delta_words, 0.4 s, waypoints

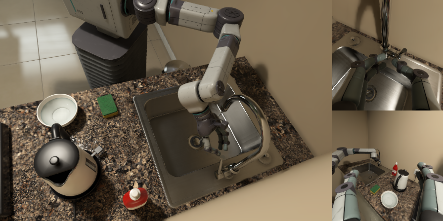R -480 351 561, 84 7 -54, -52 -18 -83, 126, tips 0 -75 146, 12 74 147, -12 74 147. L 275 680 235, 55 65 -53, -69 0 -72, 11, tips 0 17 146, 12 -12 147, -12 -10 147. Camera 815, 10 87 49, 99 -11 0

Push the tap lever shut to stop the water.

R right 0 tipaway 0 L right 7 near 19 close 11t500492500i500507500m500505500
